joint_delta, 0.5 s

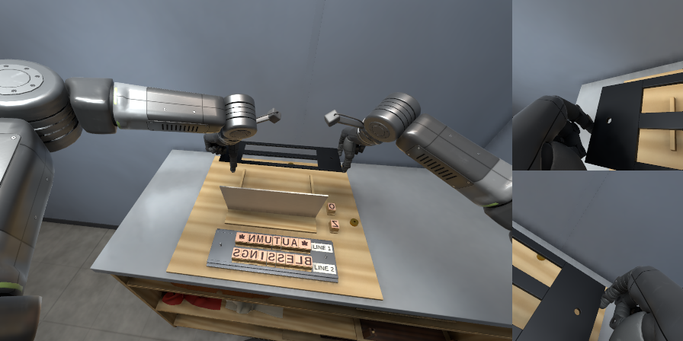R joints 76 40 -65 96 52 -82 54, 569 -179 1081, 0 6 -100, 100 -5 0, 35, tips 9 13 124, 13 84 125, 6 43 72, -10 41 64, -21 39 58. L joints 108 26 -112 96 67 -88 106, 539 153 1077, 1 8 -100, -81 -59 -5, 47, tips 15 -5 124, 14 -89 125, 6 -44 74, -10 -40 66, -21 -39 60. Torso joints 370. Base. Head 7 42. Camera 78 9 1468, 73 9 -68, 12 -99 0

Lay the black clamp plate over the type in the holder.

R495571534701540415585502t505497501i502499500m500500500r500500499l501499501 L555546530695552420604485i506515500m500500500r500500500l501500499 B500500500
